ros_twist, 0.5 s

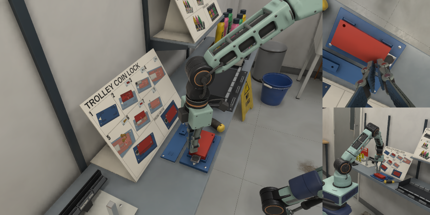R 558 -45 56, 1 0 -100, -41 91 0, 7. Camera 585 472 615, 11 -78 -61, -99 -12 -3

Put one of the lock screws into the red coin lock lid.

twist: {linear: {x: 0.000, y: -0.002, z: 0.000}, angular: {x: 0.00, y: 0.00, z: -0.01}}
gripper: {position: 0.022}
